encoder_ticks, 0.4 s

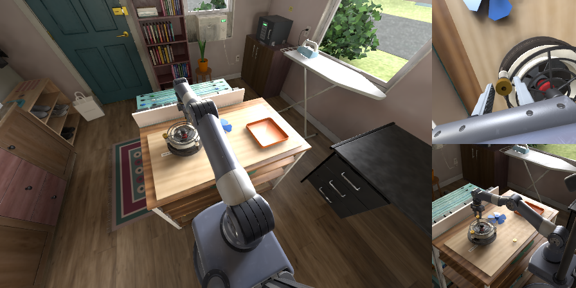R joints -3 76 19 0 85 90, 737 33 165, -1 0 -100, -100 -4 1, 39. Torso joints 578. Base. Head -22 52. Camera 12 126 796, 57 -23 -79, -37 -93 0
2018,2915,2263,2051,3021,3074,39,578,0,0,2048,1798,2639

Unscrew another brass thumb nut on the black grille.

2019,2910,2271,2052,3016,3654,39,578,0,0,2048,1800,2637
